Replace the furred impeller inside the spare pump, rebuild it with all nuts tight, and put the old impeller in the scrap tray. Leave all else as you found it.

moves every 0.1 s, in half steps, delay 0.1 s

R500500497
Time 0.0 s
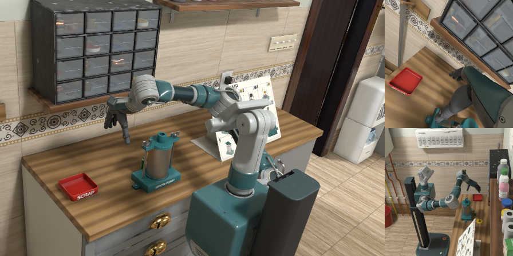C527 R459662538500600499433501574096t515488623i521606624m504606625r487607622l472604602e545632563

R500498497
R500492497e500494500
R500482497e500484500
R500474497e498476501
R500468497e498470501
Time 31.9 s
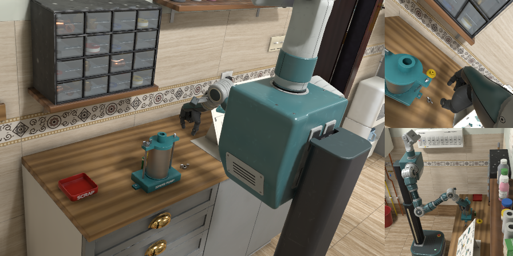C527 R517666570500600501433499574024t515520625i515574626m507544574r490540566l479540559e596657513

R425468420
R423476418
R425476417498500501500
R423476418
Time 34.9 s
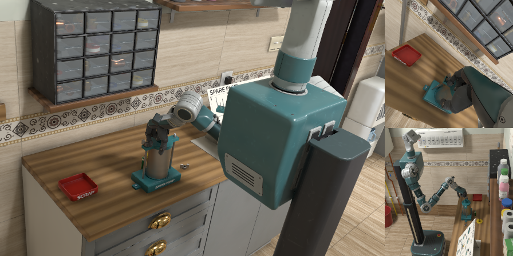C527 R492667534500600500433500574022t515519624i517570625m507544574r490540566l479540559e581659509

R477504532i497506501
R467504507i498508502
R463502484i498509501
R470498465i499507501
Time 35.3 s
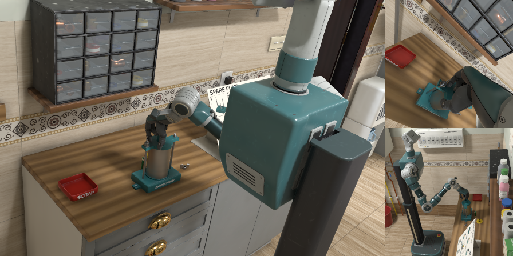C527 R489668540500600500433500574022t515520625i514570625m507544574r490540566l479540559e578658511

R484498453
R500498453i501502500
R513498460
R526498475i502496499
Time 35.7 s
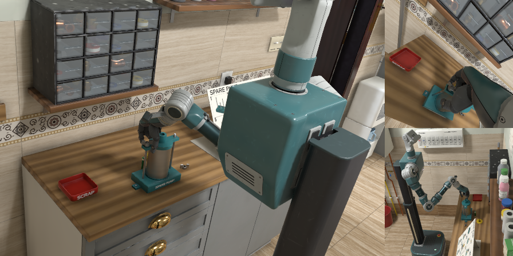C527 R485668533500600500433500575027t515520624i513580626m507544574r490540566l479540559e574659508

R535498492i502493499e534500506
R534498513i501491499
R529498531i500491500
R515498542i499494500
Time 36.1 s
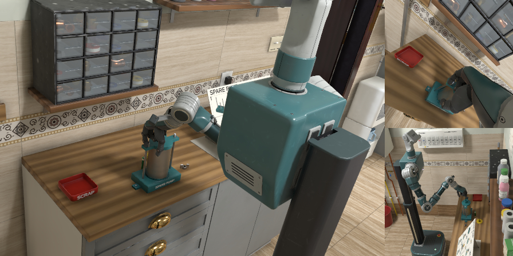C527 R490667531500600500433500574026t515519624i516577625m507544574r490540566l479540559e579660508

R500500547
R484502540i498501500
R473504527i497506501
R466504503i498509501
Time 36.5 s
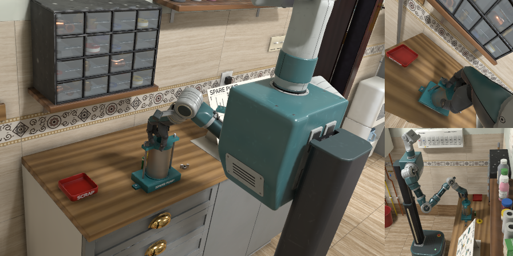C527 R491667538500600501433500574020t515519625i516565624m507544574r490540566l479540559e580658511

R466502481i498510501
R475498461i499508500
R489498452i500505500
R503498453
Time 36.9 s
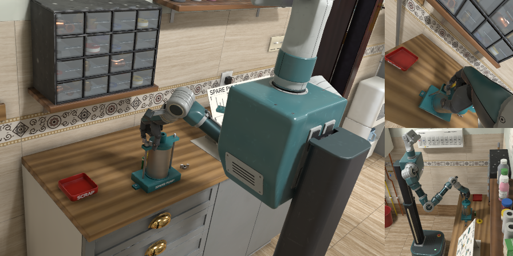C527 R486667537501600500433500575025t515520625i514576625m507544574r490540566l479540559e575658511

R518498462i501498500
R530498480i502495500
R534498497i502493500
R531498518i501491500
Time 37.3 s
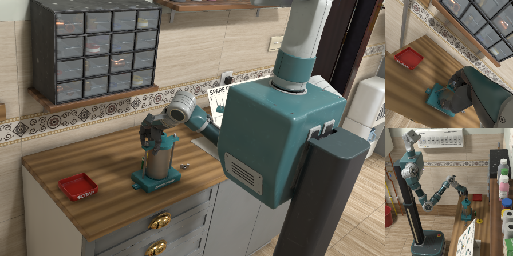C527 R488667530500600500433500574028t515519624i514582625m507544574r490540566l479540559e576660508

R525500536i500491500
R514500548i499493499
R497500547i498499500
R484502537i498504500
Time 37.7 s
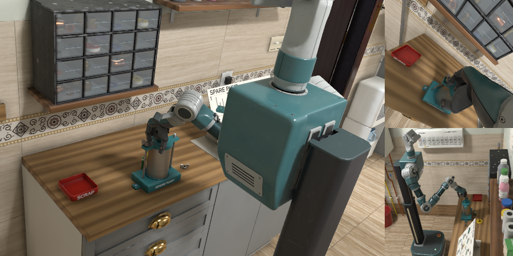C527 R492667535500600500432500573022t515519625i518569625m507544574r490540566l479540559e581659510

R472504523i497510501
R465504498i497511501
R464502476i498510501
R477498457
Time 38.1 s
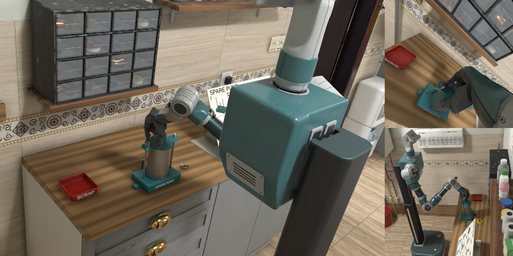C527 R488667540500600500433500575023t515520625i514572625m507544574r490540566l479540559e577658511

R493496451i500503500
R510498455
R521498466i501498500
R531498484i502495500
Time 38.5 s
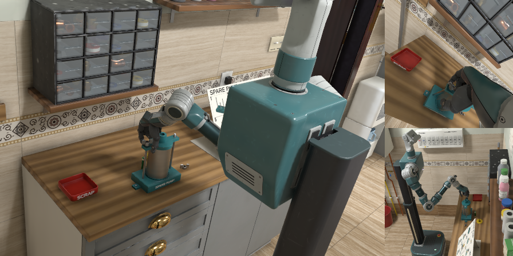C527 R485667533500600500433500575028t515519624i513581625m507544574r490540566l479540559e574659508

R534498503i502492500e535500510
R529498522i501490500
R525500539i499490499
R513502549i499493499
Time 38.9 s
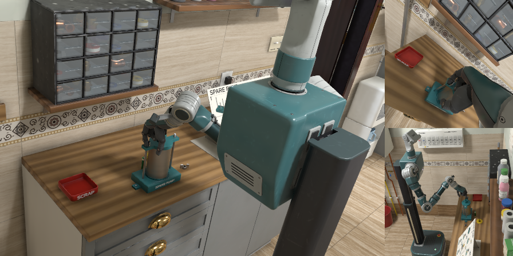C527 R490666531500600500432500573026t515519624i518578626m507544574r490540566l479540559e579659509

R497500547i498499500
R481502534i497504501
R471504522i497511502
R465504496i497514502
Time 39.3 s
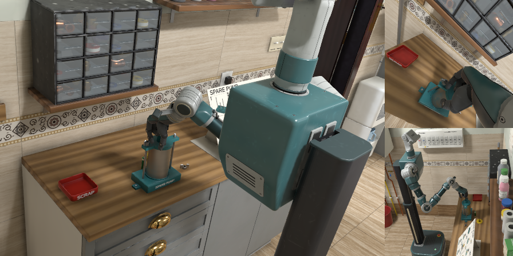C527 R490666539500600500433500574018t515519625i517562624m507544574r490540566l479540559e579658512

R467502473i497513501
R480500454i498509500
R496498451i499505500
R514498457i500501500
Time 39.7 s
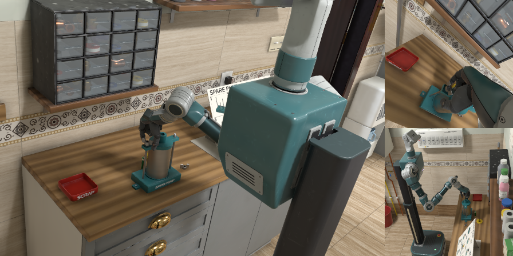C527 R485667536501600500433500575026t515520625i513578625m507544574r490540566l479540559e574658510

R525498471i501497500
R532498489i502494500
R533498511i502495500
R524500529i501496500
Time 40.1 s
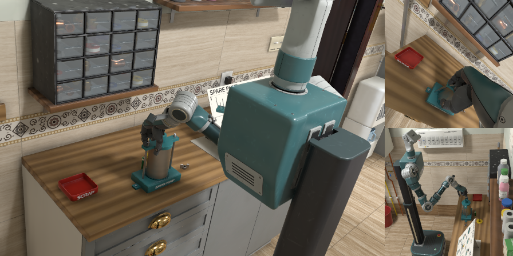C527 R489666530500600500433500574027t515519624i514578625m507544574r490540566l479540559e577660508

R514500538i500498500
R498498541
R484498534
R473498518
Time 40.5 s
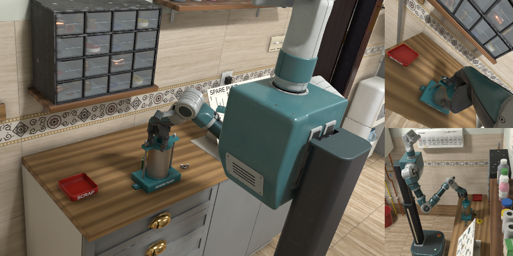C527 R492667537500600500433500574024t515519625i515574625m507544574r490540566l479540559e580659511

R467498499
R469498479
R473498468
R478500471
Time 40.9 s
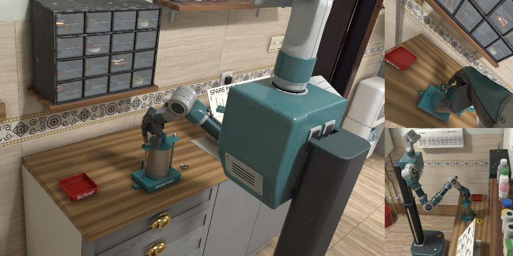C527 R486666539501600500433500574024t515519625i515574625m507544574r490540566l479540559e575658511

R480504485
R493506514
R503506531
R509502529
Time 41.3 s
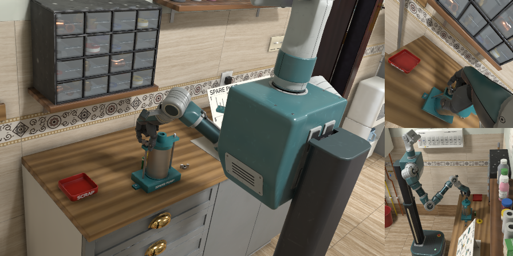C527 R483667537501600500433500574024t515519625i515574625m507544574r490540566l479540559e572658510

hold
hold
Rt500503500i500497500
Rt500505500i500495500
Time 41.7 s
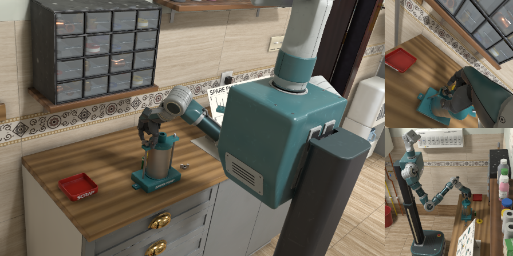C527 R484668541500600500433500574024t515519625i515574625m507544574r490540566l479540559e573657512

Rt500505500i500495500
Rt500505500i500495500
Rt500505500i500495500
Rt500505500i500495500
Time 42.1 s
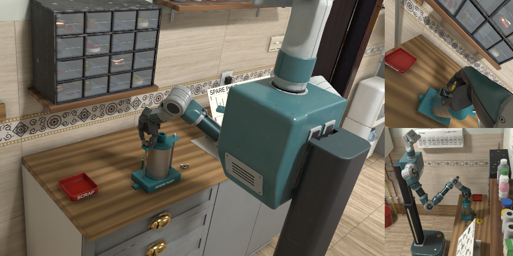C527 R484667541500600500433500574017t515525625i515569625m507544574r490540566l479540559e573657512

Rt499505500i500495500
Rt499505500i500495500
Rt500505500i501494500
Rt500503500i501494500
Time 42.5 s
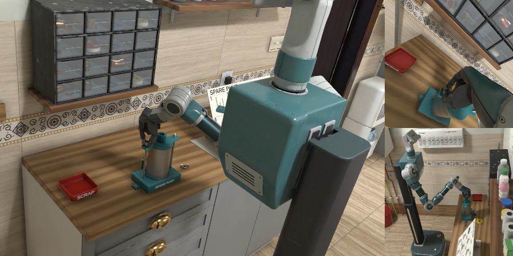C527 R484668541500600500433500574008t515530625i515563626m507544574r490540566l479540559e573657512

Rt500500499
Rt501506498i501495498
Rt501511497i501492497m500500498r500500498l500500498
Rt501515496i501490496m500500497r500500497
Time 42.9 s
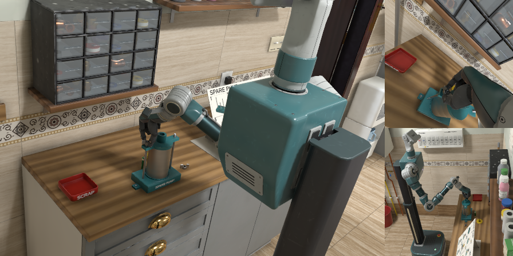C527 R484667541500600500433500574006t515531625i516559626m507544574r490540566l479540559e573657512

Rt501513496m500500497r500500497l501500497
Ri502489496m500500497r500500497
Rm500500497r500500497l501501498
Rm500500497r500500497l500500498
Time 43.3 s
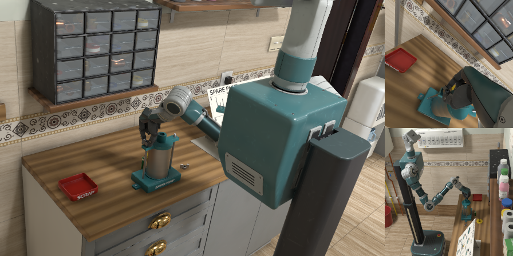C527 R484668541500600500433500574004t515533624i516559625m507544570r490540562l479540556e573657512

hold
Rt502512497m500500497r500501497l500500498
R500498497500478500500
R499500496500442500500e536480543
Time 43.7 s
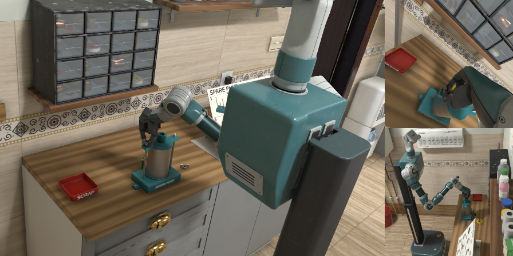C527 R484668541501600500433500574004t515532624i516559625m507544567r490541559l479540553e573657512

R500498497500434500500m500500497r500501498l500501498
R500494497500458500500
R499484496
R498470494m500501499r500501499l500501499
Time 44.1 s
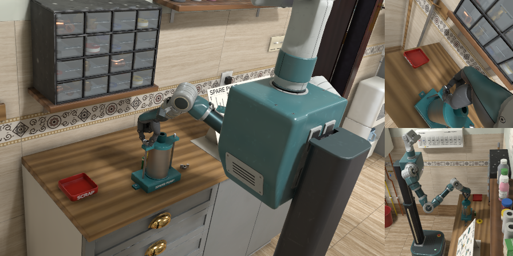C527 R484667541500600501412500547004t515532624i516559625m507544564r490542557l478541551e579654519

R493460495500504500500
R485458492500508500500
R467484486498514501500
R447528477500520500500
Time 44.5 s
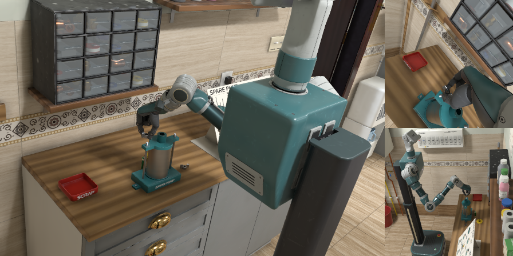C527 R482660540500600500413500549005t515532624i516559625m507545563r490542556l478542551e575652520

R433566470500526500500
R427578470500530500500e454504476
R427582470500530500500e458488496
R431582474503530500500e451490489
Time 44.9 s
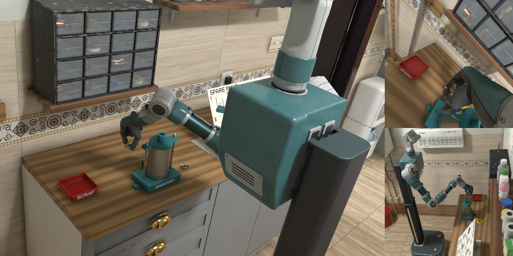C527 R468672535501600499423501564004t515533624i516559625m507545563r490542556l478542551e566654515

R445590478501524502500e459504469
R469602484501514502500e482514466
R491610495e504516473
R502608499e510514478
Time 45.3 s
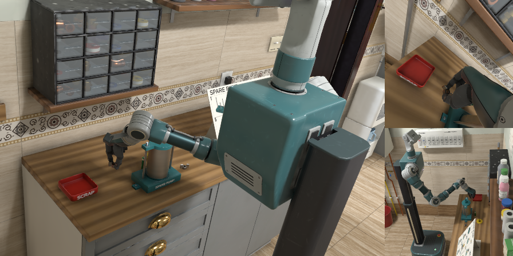C527 R459691532501600500433501574004t516533624i516559625m507545563r490542556l478542551e558654511

R502592499
R500568497
R500542497
hold
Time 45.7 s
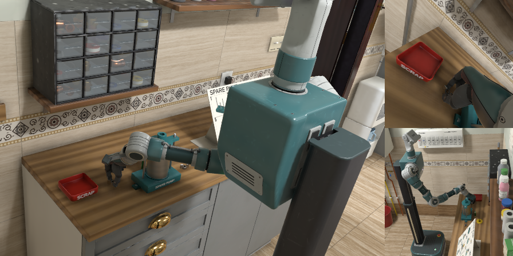C527 R459708532501600500433501574004t516533624i516559625m507545563r490542556l478542551e559656507

hold
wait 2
R500500497
R500504497
R500508497
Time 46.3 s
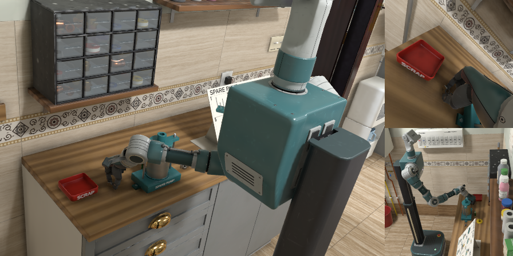C527 R459709532501600500433500574004t516533624i516559625m507545563r490542556l478542551e559656506

R499510498
R500498497
hold
hold
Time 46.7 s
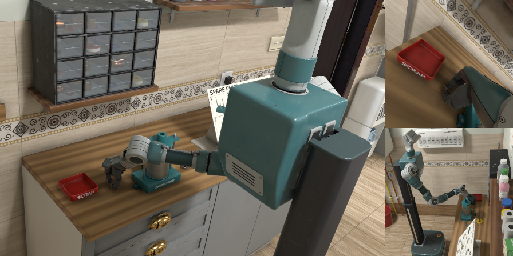C527 R459710532501600500433500574004t515533624i516559625m507545563r490542556l478542551e559656506

hold
hold
hold
Rt501510497i501491497
Rt500504499i500497499
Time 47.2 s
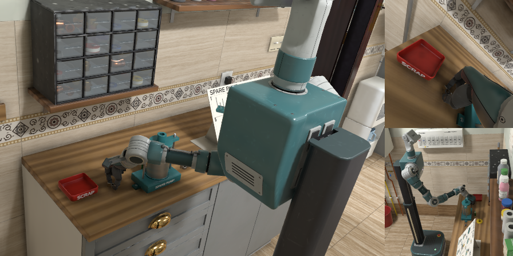C527 R459710532501600500433500574004t515532624i516559625m507545563r490542556l478542551e559656506

Rt500499500i500501500
Ri500501500
Rt500498500i500501500
Rt500498500i500502500
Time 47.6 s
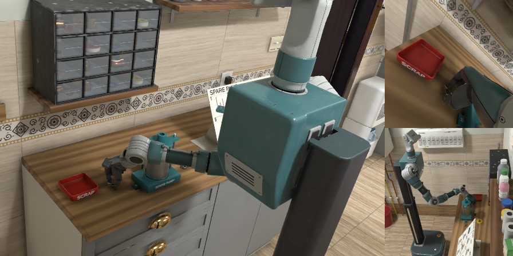C527 R459710532501600500433500574007t515531625i516561626m507545563r490542556l478542551e559656506

Rt500495500i500505500m500500501r500500501l500500501
Rt500492500i499509500m500499505r500500503l500498504
Rm500499504r500499504l500499503
Rm499499507r500498507l500499504
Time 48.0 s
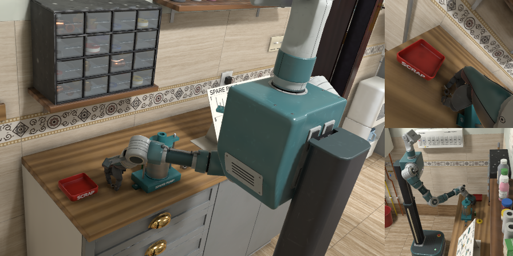C527 R459709532501600500433500574017t515525625i515568626m507544566r490542558l478541553e559656506

Ri500502500m499500506r500500504l500500503
Rm500500502r500500503
Rm500500502r500500502l501500502
R502486499m500500502
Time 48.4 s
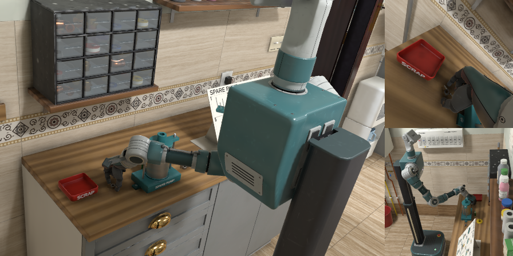C527 R459709532501600500433500574020t515522625i515572626m506544571r490541563l478540557e559656506

R502470499r500500502
R507446502m500500502r500500502l500500501
R514428504r500499501
R521412506l500499501
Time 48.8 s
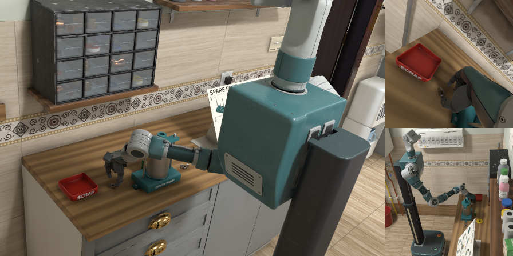C527 R460702532500600500433500574020t515522625i515572626m506543573r490541566l478540558e560656507

R523404509l501499501
R522406508e507486530
R521414509e503482531
R515432506e501478536
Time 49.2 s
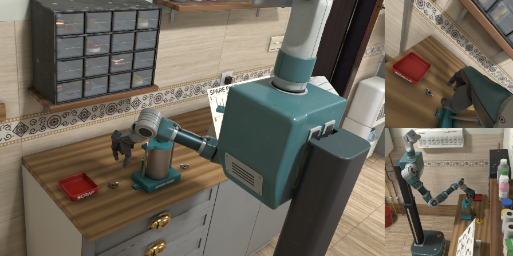C527 R465684534500600500433500574020t515522625i515572626m506543574r490540566l479539559e563655512

R511450504e501476538
R506474500e502482530
hold
hold
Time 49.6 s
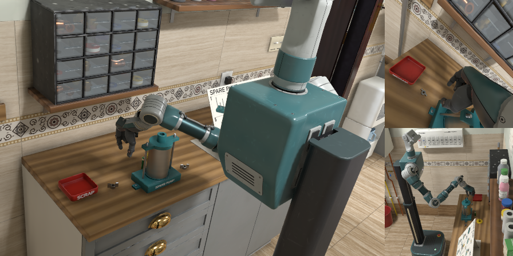C527 R467675536500600500433500574020t515522625i515572626m506543574r490540566l479539559e563651519

hold
Ri500501500m500500501
R500498497t500493501i501509501m499501510
Rt500481501i503520501m498510530
Rt500472499i507528499m498538546
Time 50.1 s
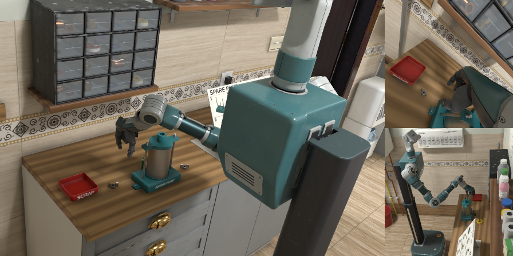C527 R467675536501600500433500574027t515518625i516578626m506543581r490540566l479539559e563650519

Rt500473497m500553539
Ri505514497m502546518
Rm502528503
Rm501514500
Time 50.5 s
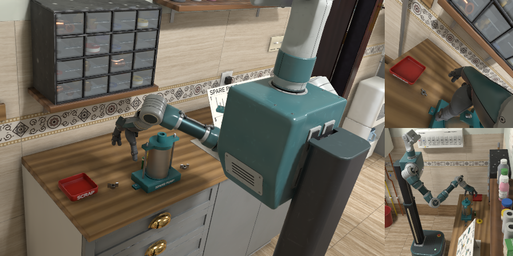C527 R466675536501600500433500574096t515489623i523604624m506596626r490540566l479539559e563650519

Ri501501500
hold
R504498499t500510502i500490502m500495500
R518492506t500516502i500484502m500489500
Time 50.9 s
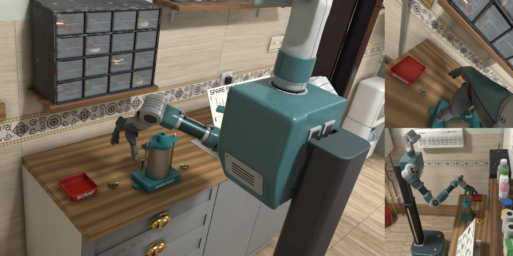C527 R466675536501600500433500574096t515488623i524606624m506606626r490540566l479539559e563650519

R534484516t500516501i500486500m500489499
R556476526t500512500i500490500m500489500
R570468533t500510500i500490500m500488500
R580464540t500508500i500488500m500488500
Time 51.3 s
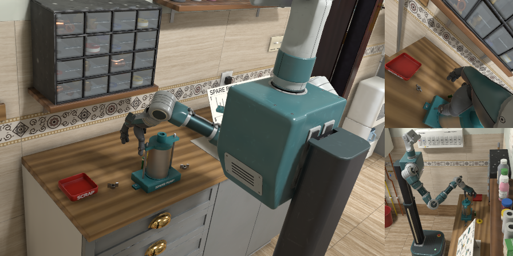C527 R475672540500600500433500574068t515507624i524588625m506592625r490540566l479539559e569650521

R583464540t500507500i500496500m500488500
R580464540t500498500i500496500m500495500
R570476533500500500500t500498500i500499500
R545498522t500504500i500496500m500499500
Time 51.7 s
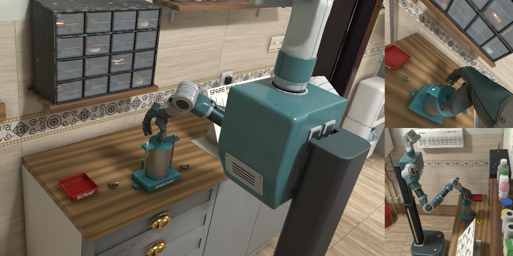C527 R491665548500600500433500574053t515512625i524579626m506580626r490540566l479539559e583649526

R523514509t500501500i500499500
R506512500t500504500i500499500m500498500
R502504499500500500500t501507499i500496499m500495499r500500499
Rt500501500i500500499m500499500r499500500
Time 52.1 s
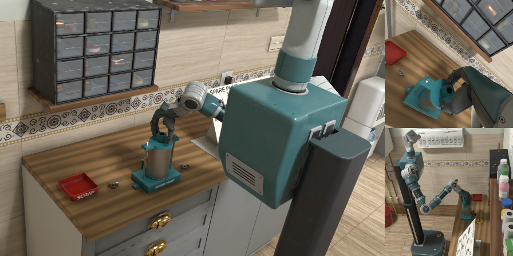C527 R495666550500600500433500574048t515514625i524577626m506578625r490540566l479539559e590648526

Rt500504500i500497500m500496500
Rt500504500i500496500m500495500r500500501
Ri500496501
R499500496t500504500i500496500m500495500
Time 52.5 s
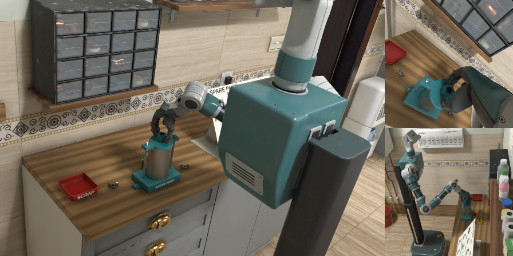C527 R496666551500600500433500574037t515520624i524573625m506572625r490540566l479539559e590648526

Rt500504500i500496500m500495500
Ri500495500m500495500
Rt500504500i500495500m500495500
Rt500504500i500495500m501500500
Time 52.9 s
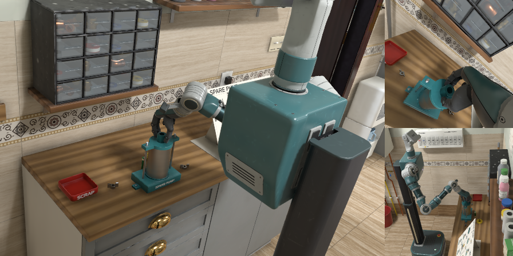C527 R496667551500600500433500574028t515524624i524568625m506568625r490540566l479539559e590648526

Rt500504500i500497500m500501500
Rt500506499i499497499m500496499r500501499
Rt501513497i499493498m500491497r500500497l500500498
Rt501513496m500491497
Rt501514496i499492498m500491497r500500497l501500497
Rr500500497
